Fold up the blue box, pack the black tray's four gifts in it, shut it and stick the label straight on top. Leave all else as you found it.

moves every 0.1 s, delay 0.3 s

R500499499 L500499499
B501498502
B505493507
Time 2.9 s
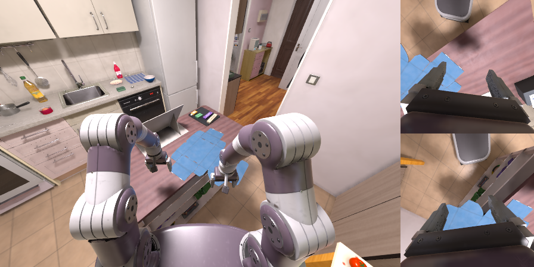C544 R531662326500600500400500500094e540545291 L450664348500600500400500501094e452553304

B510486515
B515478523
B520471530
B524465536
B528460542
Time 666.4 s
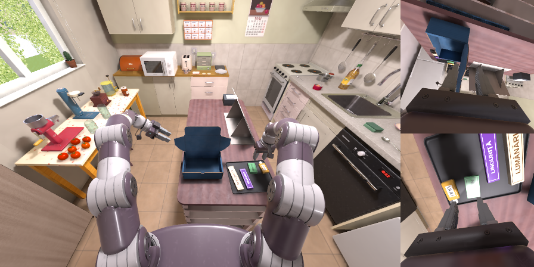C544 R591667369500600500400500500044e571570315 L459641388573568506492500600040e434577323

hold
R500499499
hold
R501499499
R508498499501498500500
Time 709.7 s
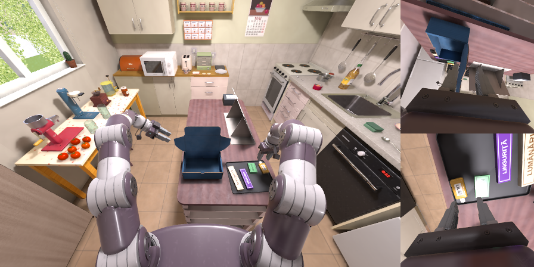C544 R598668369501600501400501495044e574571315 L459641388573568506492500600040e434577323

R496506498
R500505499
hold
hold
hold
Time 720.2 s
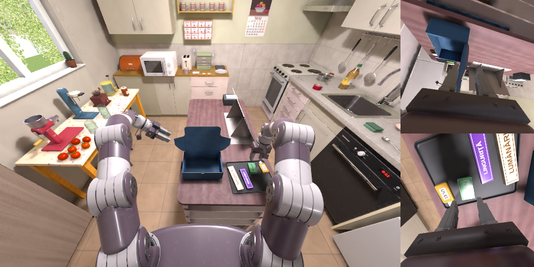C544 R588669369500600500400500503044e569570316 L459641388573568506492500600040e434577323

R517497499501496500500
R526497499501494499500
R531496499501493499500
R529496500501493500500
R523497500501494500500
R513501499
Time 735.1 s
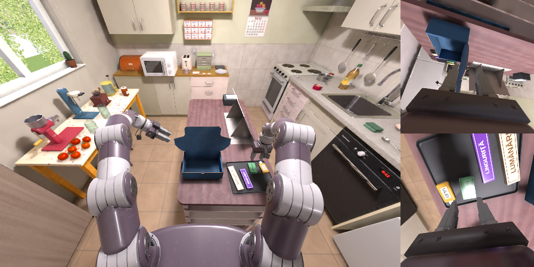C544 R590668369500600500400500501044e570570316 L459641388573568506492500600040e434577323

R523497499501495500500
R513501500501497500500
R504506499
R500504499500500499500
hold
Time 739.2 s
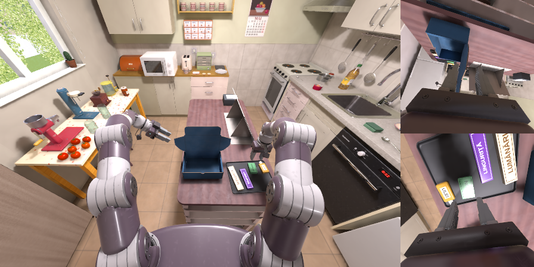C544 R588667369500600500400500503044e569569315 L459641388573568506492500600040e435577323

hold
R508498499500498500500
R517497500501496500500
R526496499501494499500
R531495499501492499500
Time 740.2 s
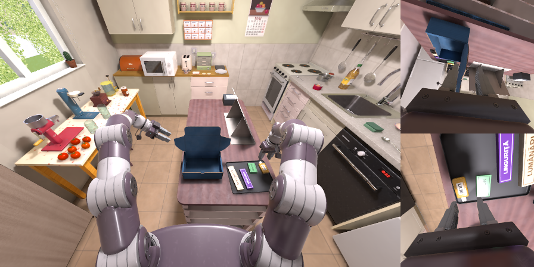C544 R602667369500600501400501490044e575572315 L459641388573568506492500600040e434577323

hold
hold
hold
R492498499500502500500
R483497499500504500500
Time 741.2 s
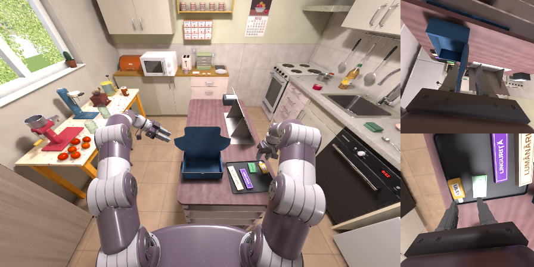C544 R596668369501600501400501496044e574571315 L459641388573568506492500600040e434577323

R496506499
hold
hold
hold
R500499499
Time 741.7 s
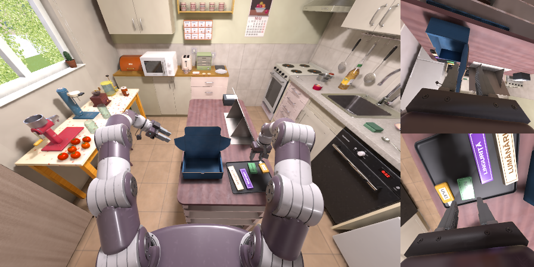C544 R588669369500600499400500503044e569570316 L459641388573568506492500600040e434577323

R502499499
R508498499500498500500
R517497499501496499500
R526496499501494499500
R531496499501493500500
R529496499501493500500
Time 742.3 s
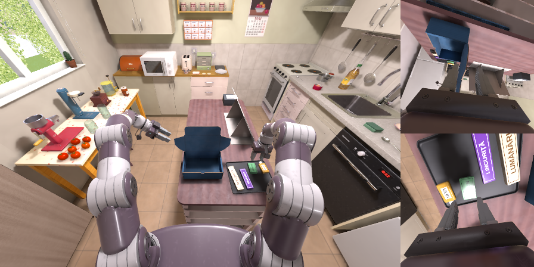C544 R590668369500600500400500501044e570570316 L459641388573568506492500600040e434577323

R523497499501494499500
R512501499
R503506499
hold
hold
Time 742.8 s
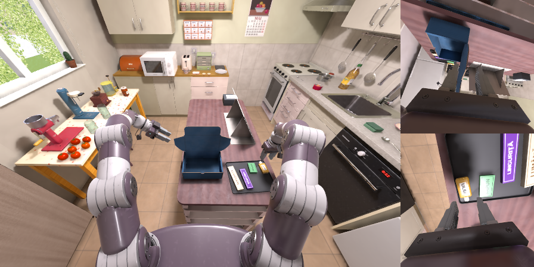C544 R604667369500600501401500489044e577572315 L459641388573568506492500600040e434577323

hold
R492498499500502500500
R483497499500504500500
R473496499499506500500
R468495498499508501500
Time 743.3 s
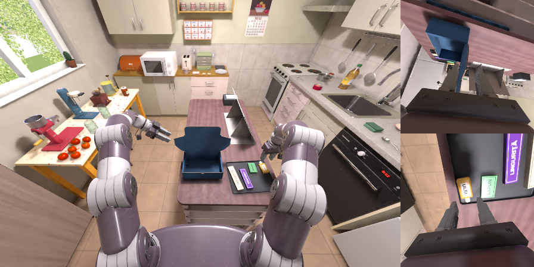C544 R604669369501600501401501490044e578573315 L459641388573568506492500600040e434577323

R470495499499507501500
R477497499499505501500
R488502499
R496506498
hold
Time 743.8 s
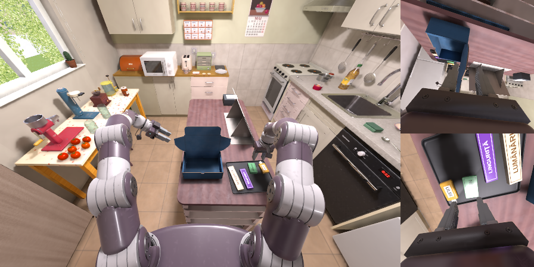C544 R590667369500600500400500501044e571570315 L459641388573568506492500600040e435577323

R500501499
hold
hold
R508498499501499500500
R518497499501497500500
R527496499501494499500
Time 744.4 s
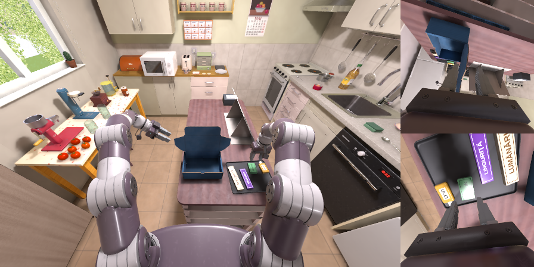C544 R588669369500600499400500502044e569570316 L459641388573568506492500600040e434577323

R531495499501492499500
R528495499501493499500
R522497499501495499500
R512501499500497500500
R504506499500499500500
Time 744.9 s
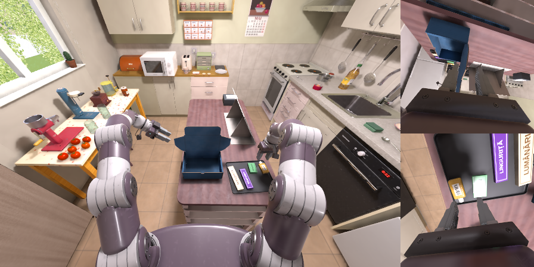C544 R600667369500600501400500493044e574571315 L459641388573568506492500600040e434577323

hold
R499501499
hold
hold
R492498499500502500500
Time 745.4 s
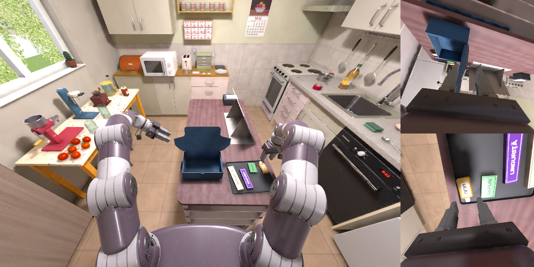C544 R604669369500600501401501489044e578573315 L459641388573568506492500600040e434577323

R483497499499504500500
R473495499499506500500
R468495498499507501500
R470495499500507501500
R477497498499506501500
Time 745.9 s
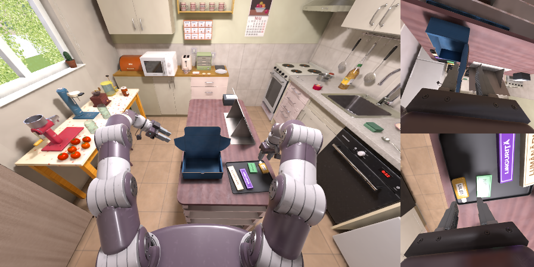C544 R599668369501600501400501493044e575572315 L459641388573568506492500600040e434577323

R487501498
R496506499
hold
hold
R500499499
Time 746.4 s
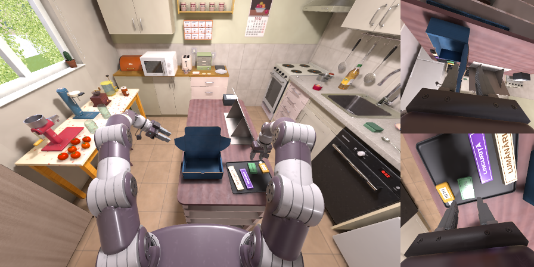C544 R588668369500600499400500503044e569569315 L459641388573568506492500600040e435577323

hold
R501499499
R508498499501498500500
R517497499501496499500
R526496499501494499500
R531496499501493500500
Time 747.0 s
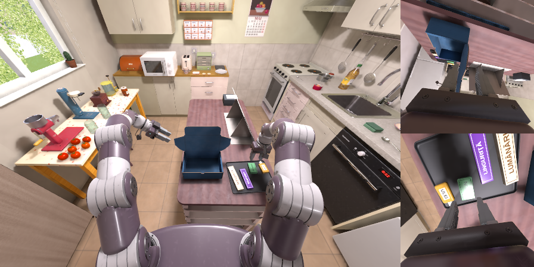C544 R588669369500600499400500502044e569570316 L459641388573568506492500600040e434577323

R530496499501493500500
R523497499501494499500
R512501499
R503505499
R500504499
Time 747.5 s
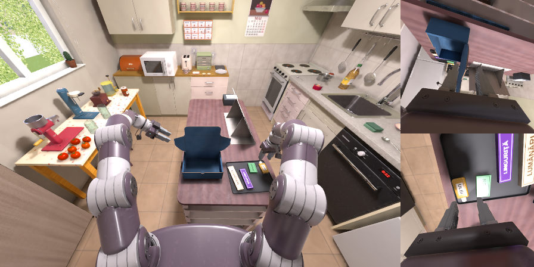C544 R602667369500600501400500491044e576572315 L459641388573568506492500600040e434577323

hold
hold
hold
R492498499500502500500
R483497499499504500500
R473496499499506500500
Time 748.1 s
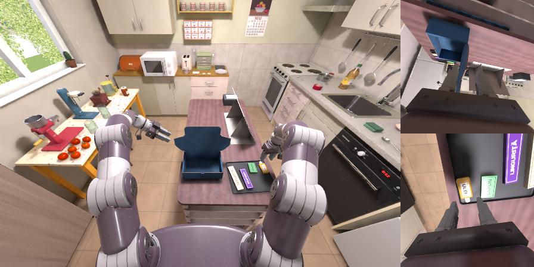C544 R604669369501600501401501489044e578573315 L459641388573568506492500600040e434577323

R468495499499507501500
R470494499499507501500
R477497498499505501500
R488502498500503501500
R496506499
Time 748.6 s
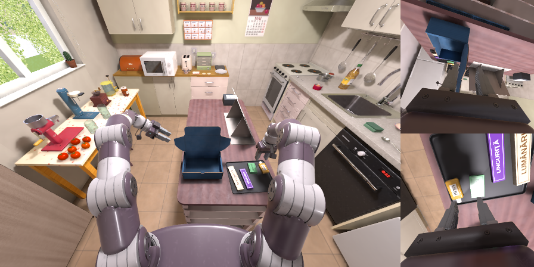C544 R594668369501600500400501497044e572570315 L459641388573568506492500600040e434577323

hold
R500501499
hold
R500499499
R502499499
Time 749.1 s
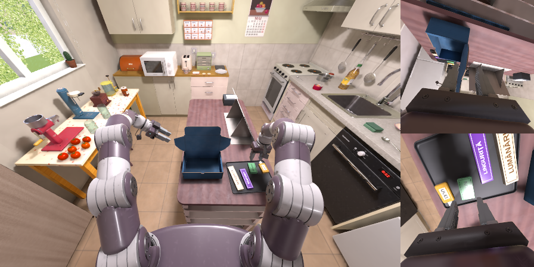C544 R588669369500600500400500503044e569570316 L459641388573568506492500600040e434577323

R509498499500498500500
R517497499500496500500
R525496499500494500500
R530495498500492500500
R529496498500493499500
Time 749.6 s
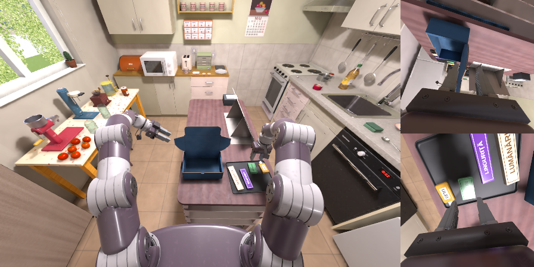C544 R589669369500600500400500502044e570570316 L459641388573568506492500600040e434577323

R523497499500495499500
R512502499
R503505499501499500500
R500504499
hold
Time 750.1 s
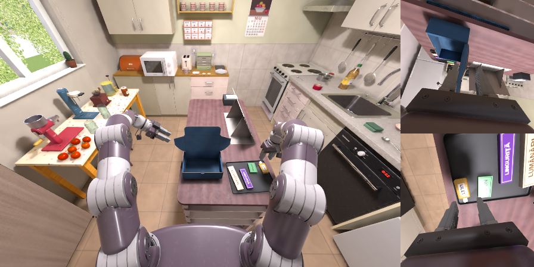C544 R603667368500600499400500490044e577573316 L459641388573568506492500600040e434577323

hold
R491498499500502500500
R482497499500504500500
R473496499500506500500
R469495499500507500500
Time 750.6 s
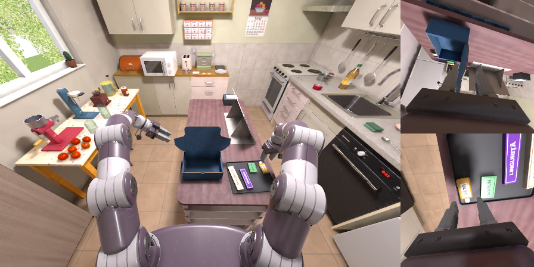C544 R604669369500600500401500489044e578574316 L459641388573568506492500600040e434577323

R471495499500507500500
R477497499500505500500
R487502499
R496506499500501501500
hold
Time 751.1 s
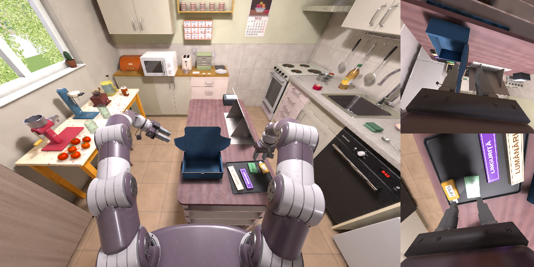C544 R591667369500600500400500500044e571570315 L459641388573568506492500600040e434577323

R501501499500500500500
hold
hold
R508498499500498500500
R517497499500496500500
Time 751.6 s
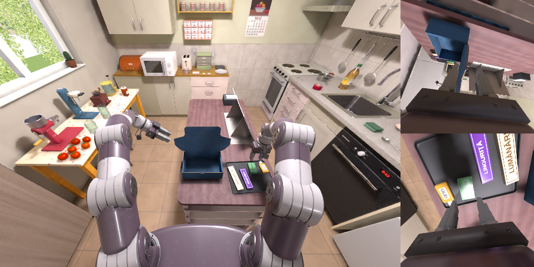C544 R588669369500600500400500502044e569570316 L459641388573568506492500600040e434577323

R526496499501494500500
R531495499501493499500
R530495499501493499500
R523497499501495499500
R512502499
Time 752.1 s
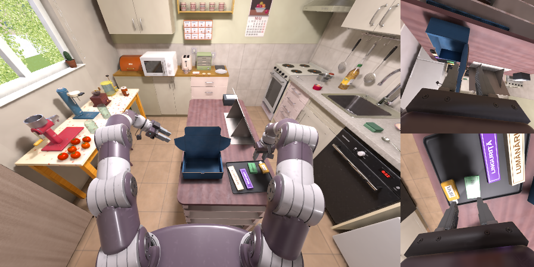C544 R595668369500600500400500497044e573571315 L459641388573568506492500600040e434577323

R503505499500499500500
R500504499
hold
hold
hold
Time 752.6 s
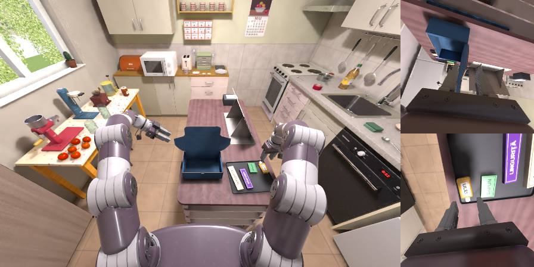C544 R604668369500600501401501489044e578573315 L459641388573568506492500600040e434577323

R491498499500502500500
R482497499500504500500
R473495499500506500500
R469495498499508500500
R471495498499507501500
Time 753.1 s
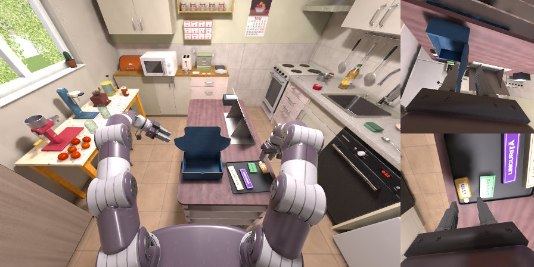C544 R602669369500600501400500491044e577573315 L459641388573568506492500600040e434577323

R477497498499505501500
R487501499
R496505499
R500505499
hold
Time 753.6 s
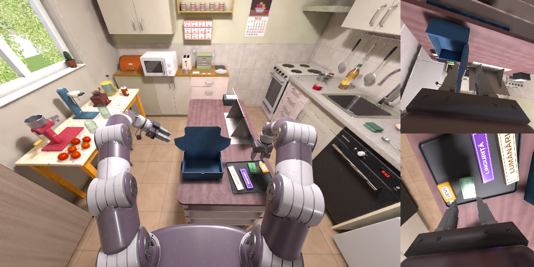C544 R588667369500600500400500502044e570569315 L459641388573568506492500600040e434577323

hold
hold
R508498499500499500500
R517497499500497500500
R526496499500494500500
R530495499500492500500
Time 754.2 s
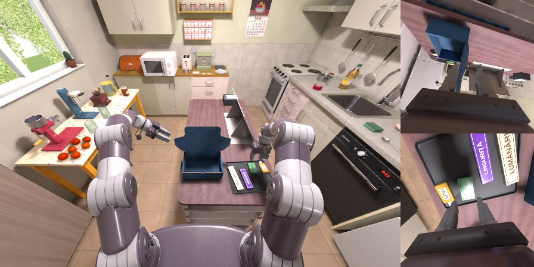C544 R588669369500600500400500502044e569570316 L459641388573568506492500600040e434577323

R528495499501493500500
R522496499501495500500
R512502498500497500500
R504505499
R500504499500500499500
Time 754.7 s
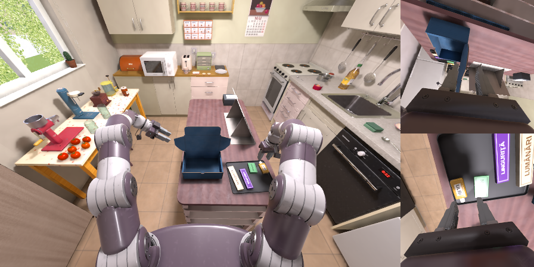C544 R601667369499600500400499492044e576572315 L459641388573568506492500600040e434577323

hold
hold
hold
R492498499500502500500
R483497499500504500500
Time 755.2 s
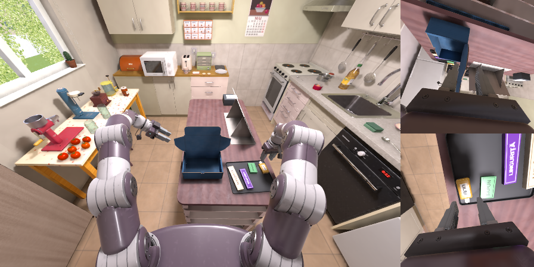C544 R604669368500600500401500489044e578574316 L459641388573568506492500600040e434577323

R474496499500506500500
R469495499500507500500
R471495500500507500500
R477497499500506500500
R487502499
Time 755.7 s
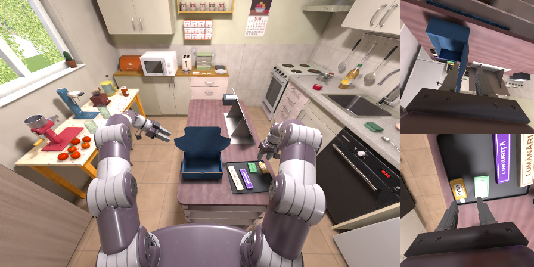C544 R598668368500600500400500495044e574571315 L459641388573568506492500600040e434577323

R496506499
R500505499500500501500
hold
R500499499
hold
